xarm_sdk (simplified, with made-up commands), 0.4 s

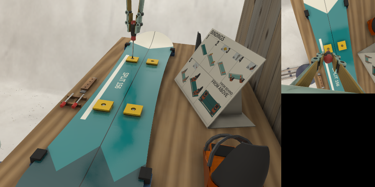R 538 -629 182, 0 0 -100, -39 -92 0, 32. Base. Camera -764 -834 483, 88 10 -46, 14 -99 7
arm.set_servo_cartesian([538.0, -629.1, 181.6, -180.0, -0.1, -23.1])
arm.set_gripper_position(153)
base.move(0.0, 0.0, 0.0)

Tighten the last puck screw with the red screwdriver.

arm.set_servo_cartesian([539.9, -625.9, 178.5, -179.3, -0.1, -61.7])
arm.set_gripper_position(114)
